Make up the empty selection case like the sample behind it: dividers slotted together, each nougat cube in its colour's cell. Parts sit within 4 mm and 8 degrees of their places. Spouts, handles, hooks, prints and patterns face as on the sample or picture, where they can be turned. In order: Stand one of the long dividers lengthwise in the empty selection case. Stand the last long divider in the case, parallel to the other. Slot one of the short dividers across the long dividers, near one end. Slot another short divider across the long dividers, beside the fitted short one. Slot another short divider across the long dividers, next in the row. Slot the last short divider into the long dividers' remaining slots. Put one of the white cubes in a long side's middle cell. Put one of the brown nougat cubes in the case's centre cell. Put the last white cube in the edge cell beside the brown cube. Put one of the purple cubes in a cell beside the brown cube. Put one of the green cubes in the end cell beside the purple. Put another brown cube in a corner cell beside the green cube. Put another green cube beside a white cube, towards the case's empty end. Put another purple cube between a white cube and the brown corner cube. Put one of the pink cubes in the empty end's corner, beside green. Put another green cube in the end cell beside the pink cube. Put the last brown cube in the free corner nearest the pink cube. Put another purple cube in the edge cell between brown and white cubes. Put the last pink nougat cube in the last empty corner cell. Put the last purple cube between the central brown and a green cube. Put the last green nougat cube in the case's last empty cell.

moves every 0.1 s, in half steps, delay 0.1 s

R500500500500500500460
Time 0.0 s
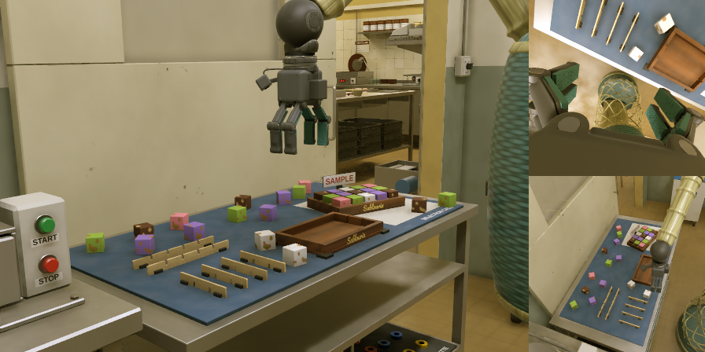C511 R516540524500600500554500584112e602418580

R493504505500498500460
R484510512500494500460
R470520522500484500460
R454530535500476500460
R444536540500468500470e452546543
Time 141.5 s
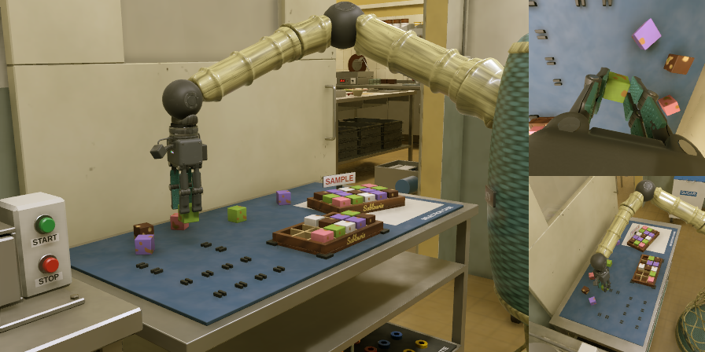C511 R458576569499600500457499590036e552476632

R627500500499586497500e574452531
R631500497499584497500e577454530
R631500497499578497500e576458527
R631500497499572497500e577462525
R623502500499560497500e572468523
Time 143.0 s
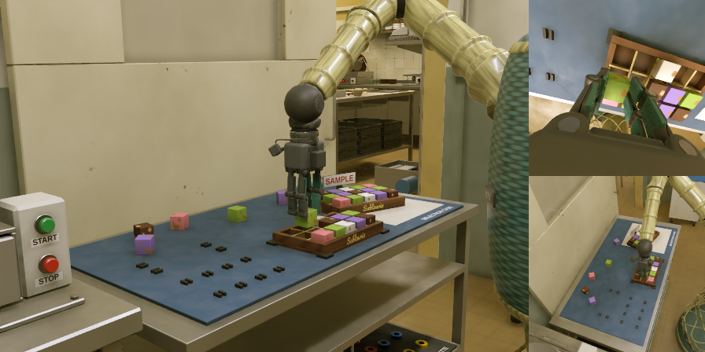C511 R521579570500600500567500574036e589458647

hold
hold
hold
R502512501500498500500
R502528501
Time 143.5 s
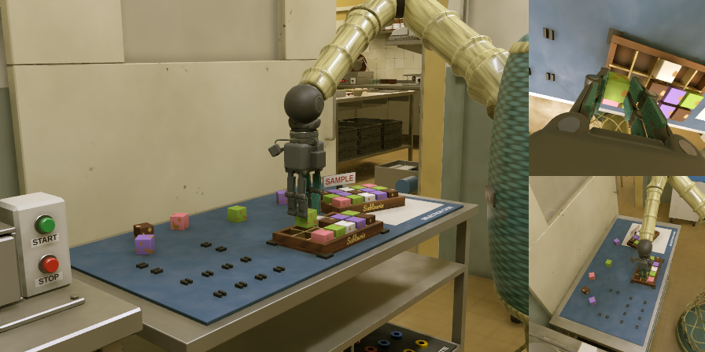C511 R521580570500600500567500574036e589458646

R500542500
R500546500e473518499
R502536501
R500520500500500500517
R500508500
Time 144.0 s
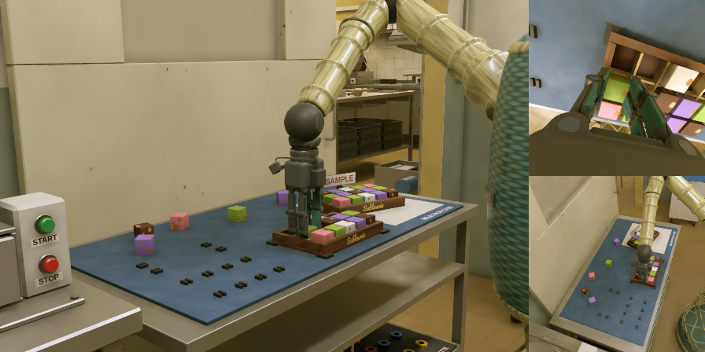C511 R521590570500600500567500575036e583462646

hold
R499500497
hold
hold
hold
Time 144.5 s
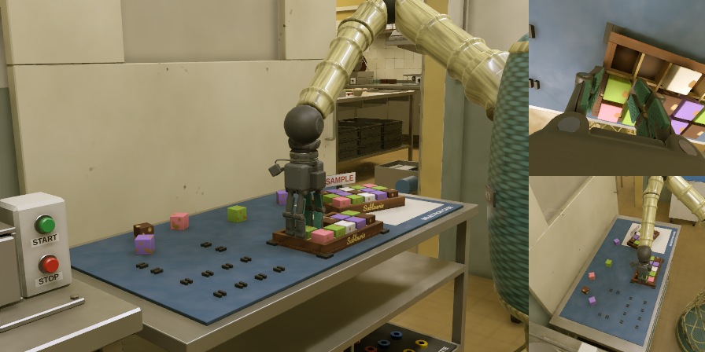C511 R521591570500600500566500575053e582462645

hold
R500484500
R495470502
R464462508500502500500e509494500
R427464513e486500492
R397476519500504500500e464504483
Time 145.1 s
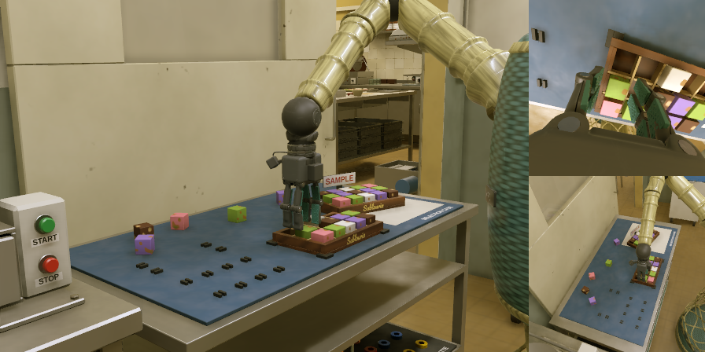C511 R518585571500600500567500574053e584460645

R381488523500506500500e449510477
R378494525500508500500e441518475
R377498527500508500500e436520470
R375500526501508503500e436522468
R376500524501508503500e434526467
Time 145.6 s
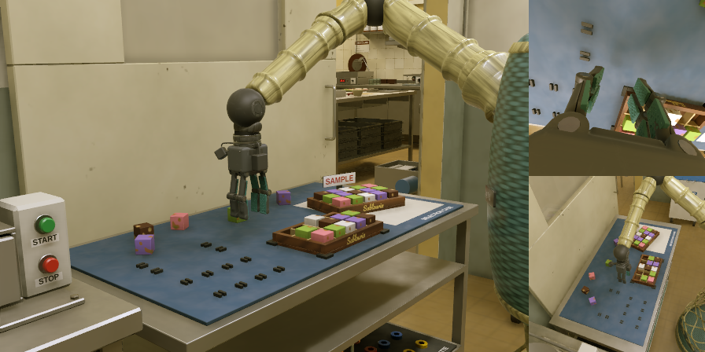C511 R486582577501600500571499570053e570464639

R375500522501506503500e431530463
R374500523501506503500e430534460
R376502524501508503500e431538459
R378502525501508503500e431540454
R383504524e432544452
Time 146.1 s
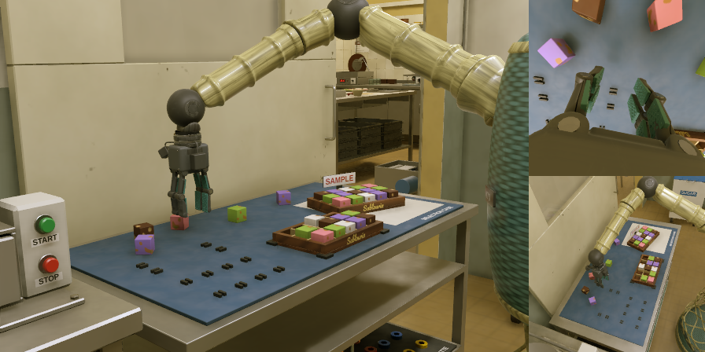C511 R452582584501600499576500565053e551473629

R394506520501504503500e439544454
R419510516e452540463
R446514512e466532475
R471512507e481518485
R487508502e492508494
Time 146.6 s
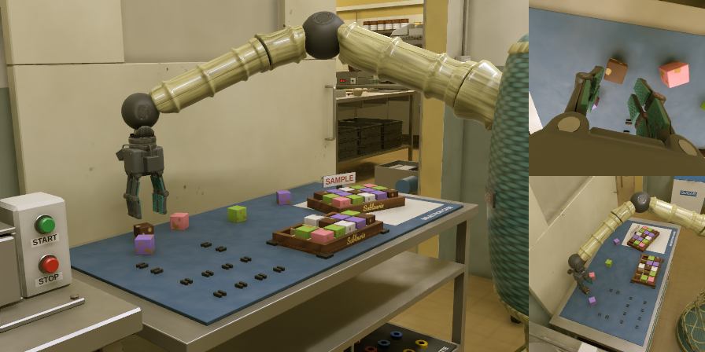C511 R427584588501600499578500563053e536484618

R496506498e496506498
Re500500500
hold
R500498500
R502498501
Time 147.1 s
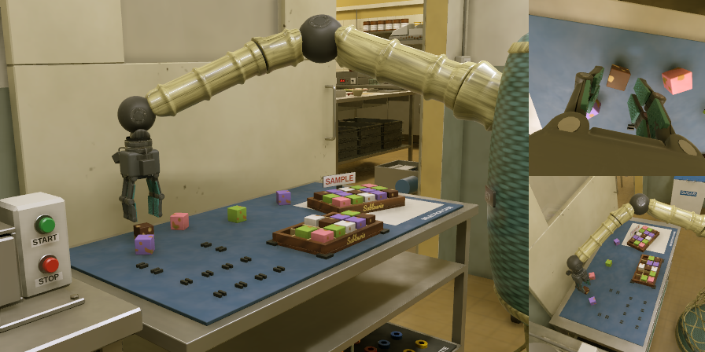C511 R425585589500600499578500563053e535486617

hold
hold
R500500500
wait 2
R500508500
R499518502
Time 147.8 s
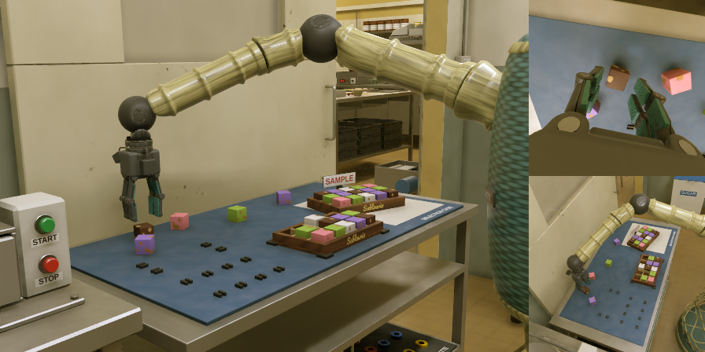C511 R425585589500600500578500563053e535486617

R499528502
R500530500
R499524497
R499514497
Re500508504
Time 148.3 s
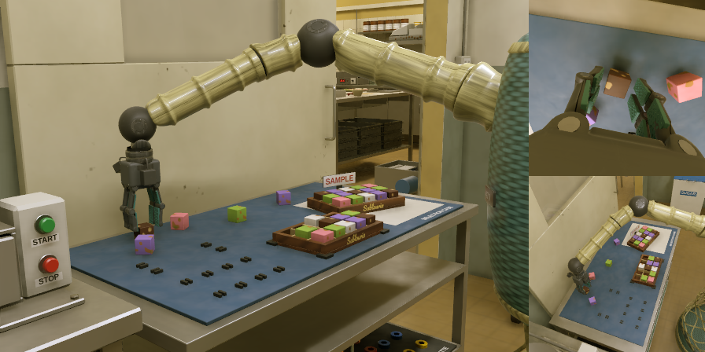C511 R425592589500600499578500563053e533489616

R503500499
hold
R499498497500502500483
hold
R500500500
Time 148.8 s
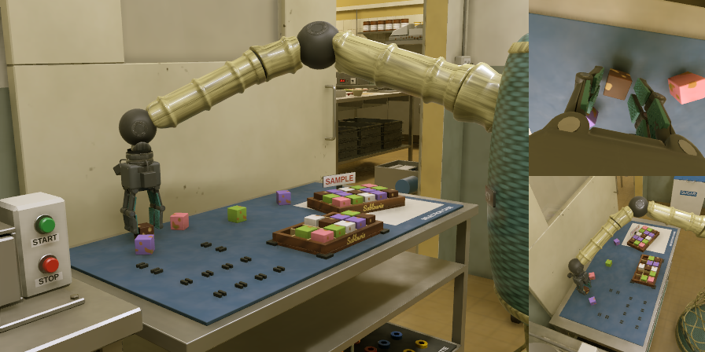C511 R425593589500600499578500562052e533490617

hold
hold
R502500501
hold
hold
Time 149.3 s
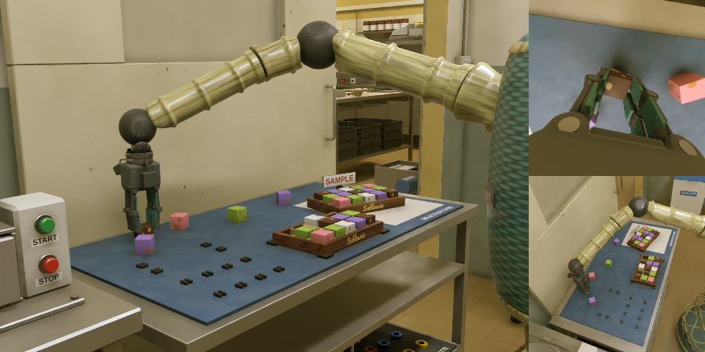C511 R425593589500600499578500562036e533489617

hold
R500488500502496501500
R503474499502488501500
R514454496500472500500
R527442492501456498500e528476524
R548440491501438498500
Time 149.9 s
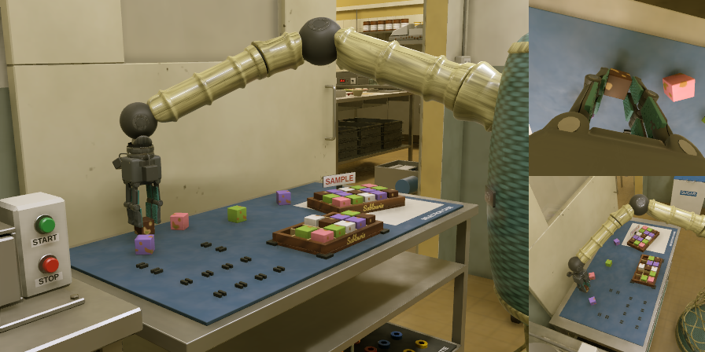C511 R426588589500600500571500570036e535486618

R566450490498426499500
R575466488498420499500e556478553
R575480488501418498500e551490552
R572492489501418498500e546500550
R569496489499418497500e545504547
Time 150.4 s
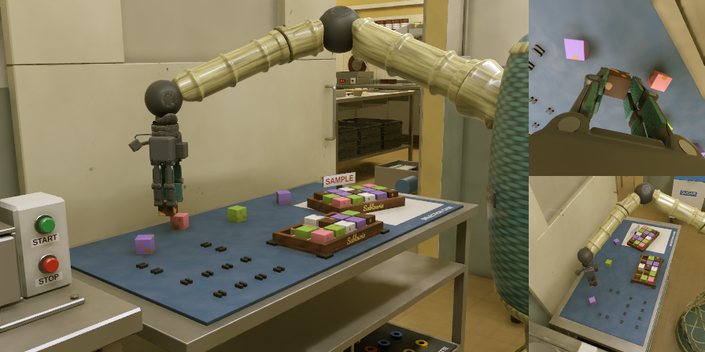C511 R443576587500600500510500599036e549480631

R570500492499418497500e544508544
R568500491498418499500e544506541
R566502490500418500500e542510541
R565500489501418498500e539512537
R565500489499418497500e538512534
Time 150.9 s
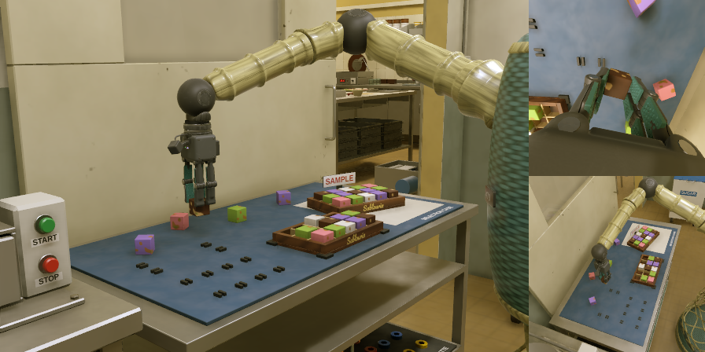C511 R462576585499600500437499577036e561481643

R566500488499418497500e540514535
R567500488501418498500e540516535
R569500489500418500500e541516533
R571498490498420499500e544514533
R575500488499418497500e541514529
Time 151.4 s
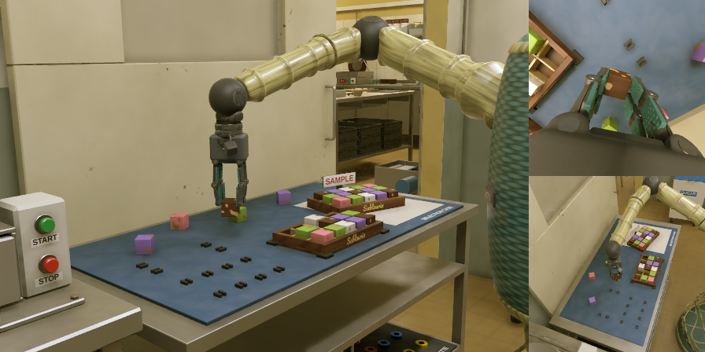C511 R480576582499600500400499510036e572485653

R578500485501418498500e545518531
R583500485501420498500e548520533
R582502487498430499500
R576506489498444499500
R559512491501464498500
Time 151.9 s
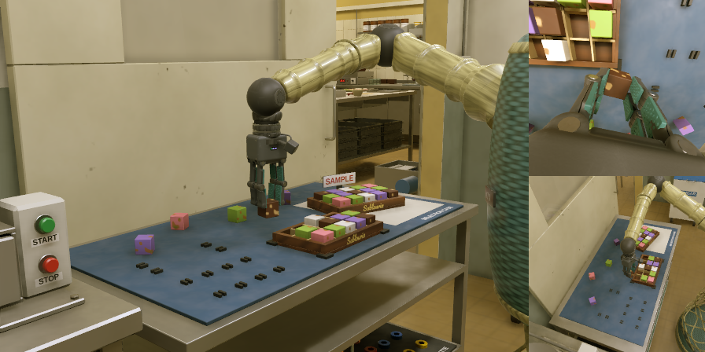C511 R502576579499600500420499439036e585490661

R542512493501480498500
R525510495
R513508498
hold
hold
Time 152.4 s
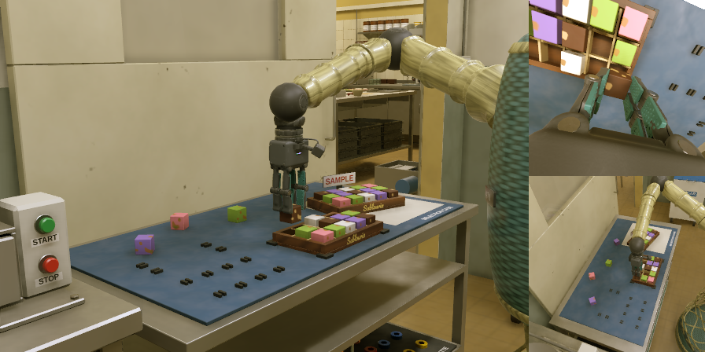C511 R513579578499600500433500426036e591492664

hold
hold
R498500499500498500500
hold
hold
R501498498
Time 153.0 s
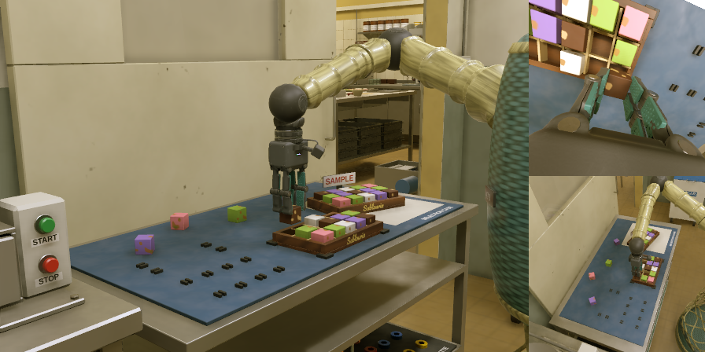C511 R513579578500600500434500425036e591492664

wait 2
R503512499e500512504
R506528501
R504542502
R502546501
R500536500
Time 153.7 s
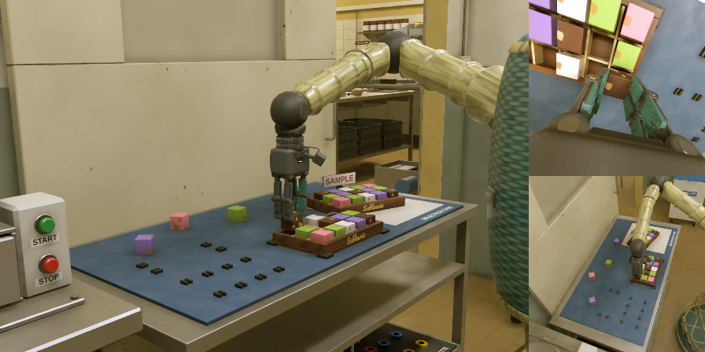C511 R513585578500600500434500425036e590495665

R501522498500502500516
R501508498
R500502500
hold
R499500497
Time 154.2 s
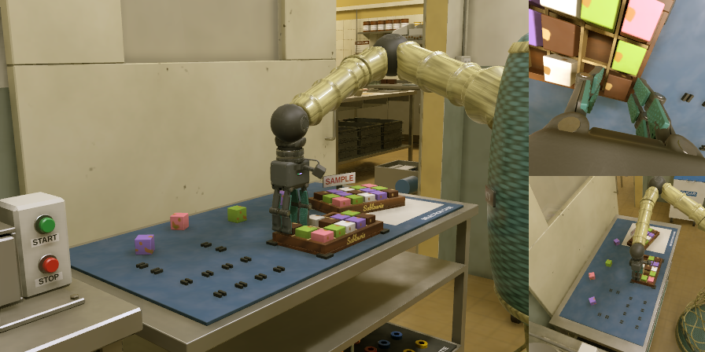C511 R513591578500600500433500426052e588496665

hold
hold
hold
R500484500
R492470498e503494499
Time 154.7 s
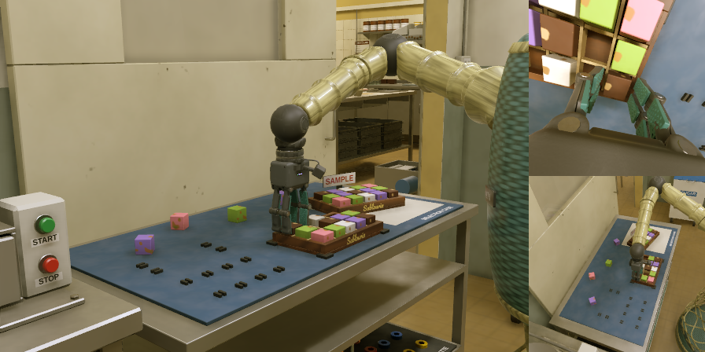C511 R513590578500600500433500426052e588496664

R461462493500508500500e478486486
R425464487500518500500e452476472
R397476485500528500500e430474458
R382488482500536500500e414474445
R376494481500540500500e410480440
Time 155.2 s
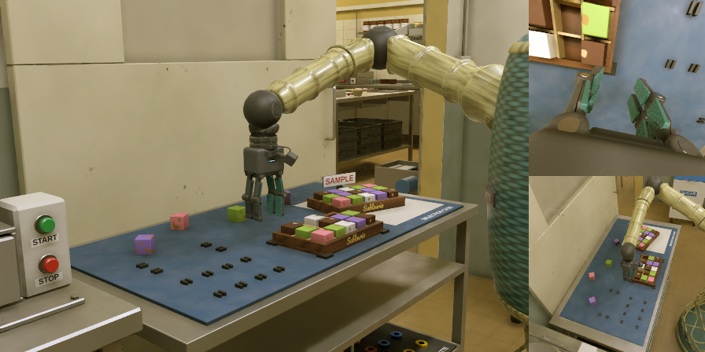C511 R495582575500600500422500437052e579491659

R372498481502544501500e408488435
R372500481501546503500e413492433
R373500479501546503500e416500432
R373500479501544503500e418506429
R374502480501540503500e420510425
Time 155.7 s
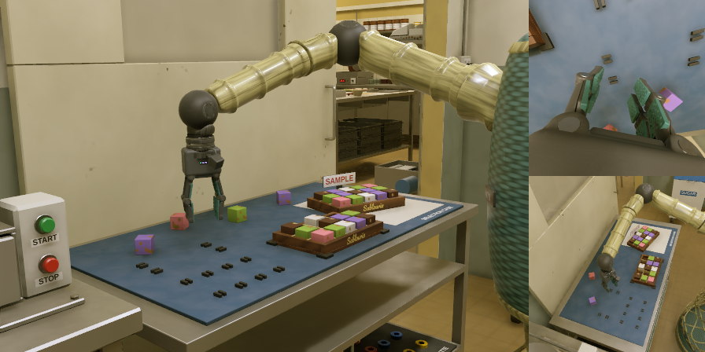C511 R460582570501600500403501475052e554488641

R382504482501534503500e428512427
R395506485501528503500e436520434
R420510489501518503500
R445512493501510503500
R470512497
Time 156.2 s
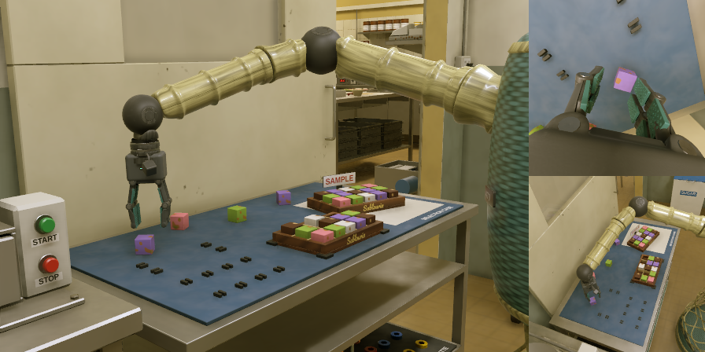C511 R433584565501600500400501500052e535493622

R488510498
hold
hold
hold
hold
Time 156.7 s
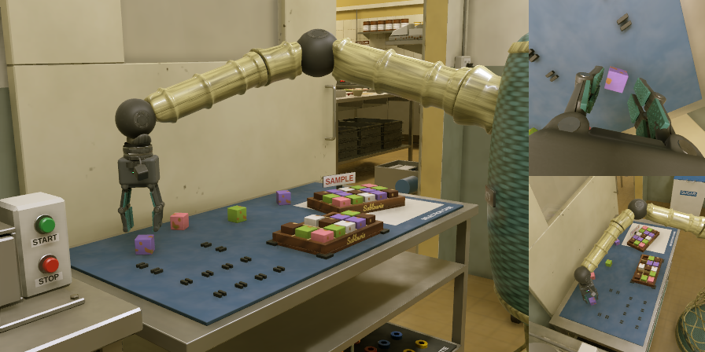C511 R430585565500600500400500501052e533494618

R501500503
hold
hold
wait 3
R502514496
R500528496
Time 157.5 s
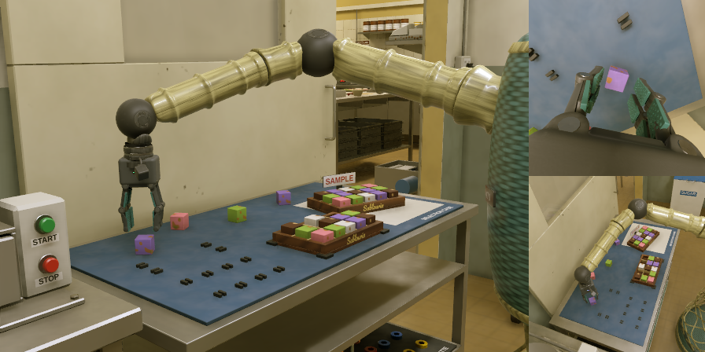C511 R430585566500600500400500501052e533494619

R500530496
R501520498
R502510501
hold
R499500497
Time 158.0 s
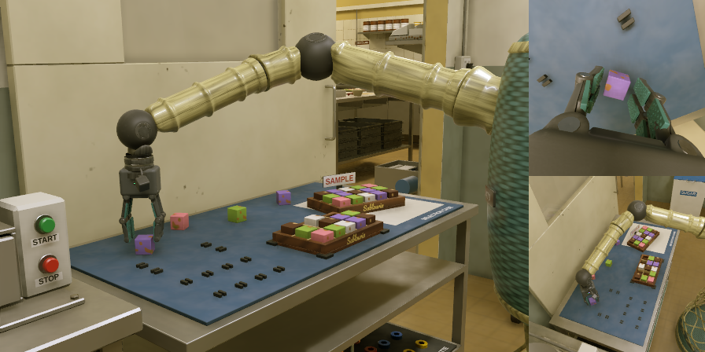C511 R430591565500600500400500501052e532496618

R499500497500500500483
hold
hold
hold
hold
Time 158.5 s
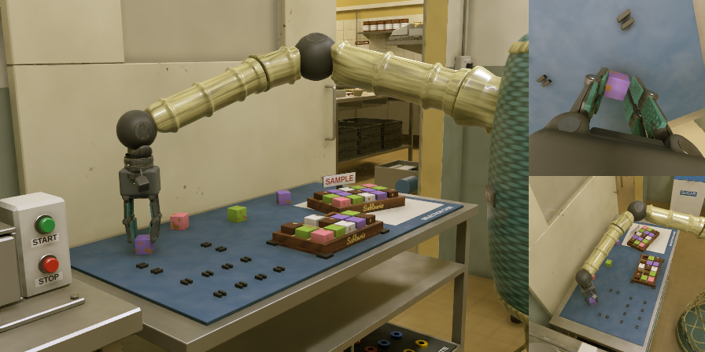C511 R430591565500600500400500501036e532496618

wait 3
R502486501500498500500e505500507
R508468502500496500500e512488511
R524444506500490500500e524474522
R546428507500484500500
R579436513500478500500
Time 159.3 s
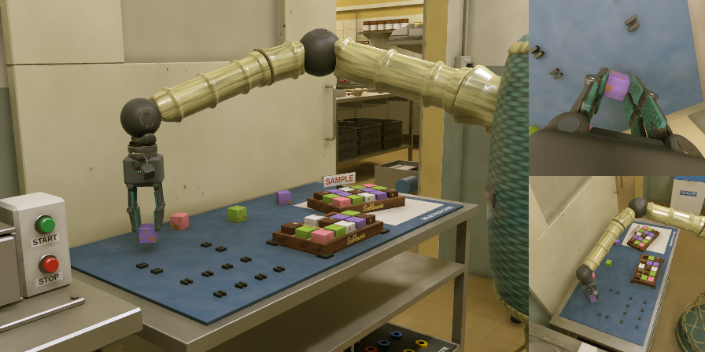C511 R434583566500600500400500495036e534494621

R609456522500472500500e577464573
R622478527500466500500e585482582
R625492526499464497500e585494579
R625498526500462496500e585500575
R625498526499460497500e588506572
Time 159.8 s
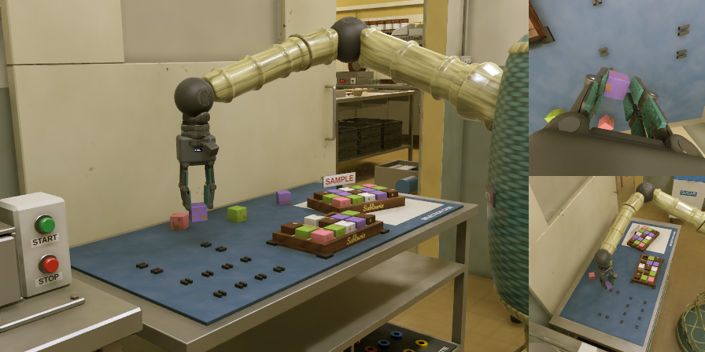C511 R464575572499600500406499466036e555486640

R628500528499462497500e594512571
R628502528499462497500e595514564
R627500525501464498500e598520562
R625500524501468498500e599528557
R619504523499474497500e595532551
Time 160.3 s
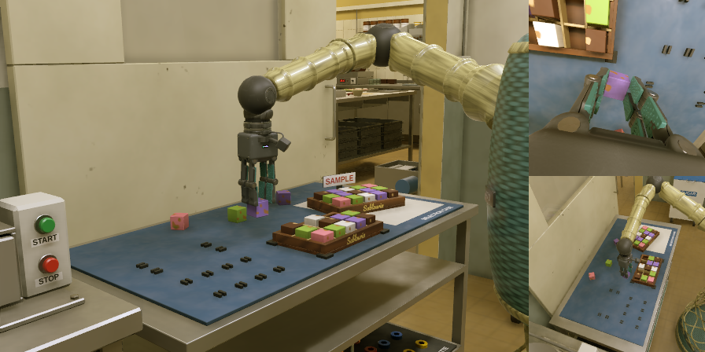C511 R498575580499600500423499436036e581489659

R607508521499478497500e588532543
R582512517502486496500e565528530
R555514511502492496500e543526521
R529512504e523518512
R513508500e507506504
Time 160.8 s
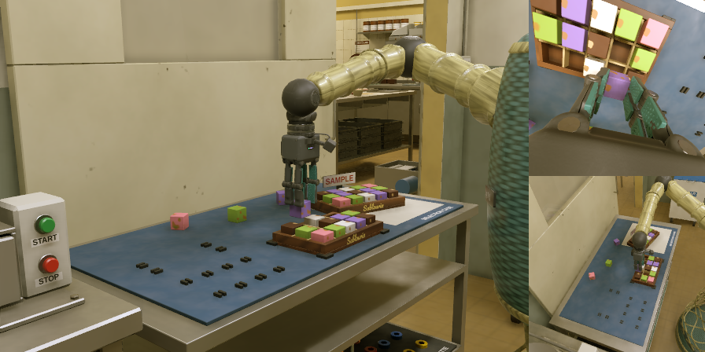C511 R520577585499600500433500425036e602497670

R504504500
hold
hold
hold
R499500497
hold
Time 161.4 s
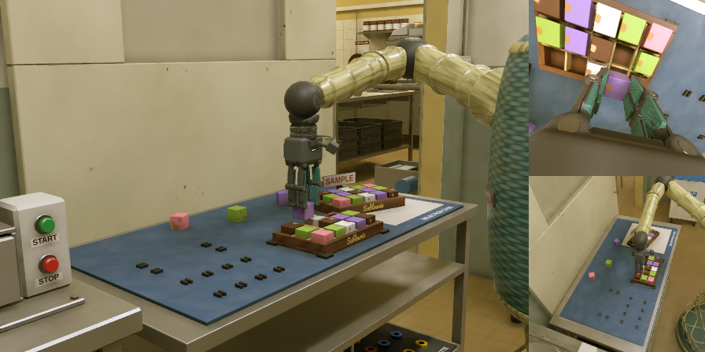C511 R522578585500600500433500425036e603498670

hold
hold
R499510497
R497522496
R499534497
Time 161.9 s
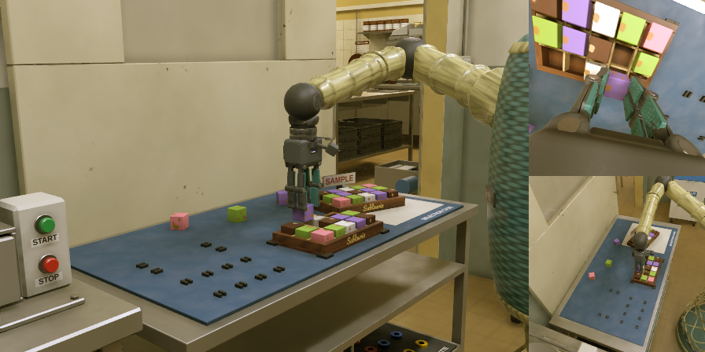C511 R521580585500600500433500425036e603498670

R501538498
R501528498
R502516501499500502516
R502508501
R501502498
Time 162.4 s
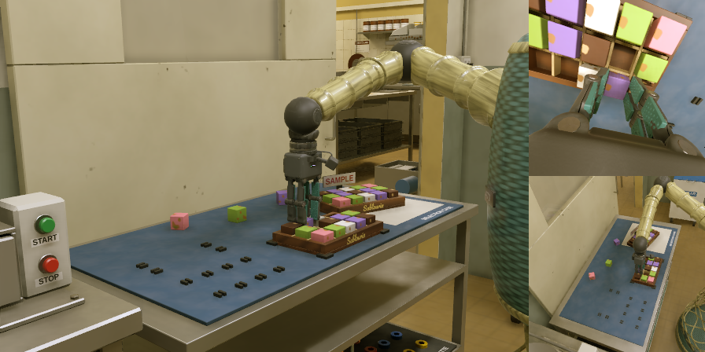C511 R521587585500600500433500425044e601500670

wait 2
R500500500
hold
R500500500
hold
R498496499
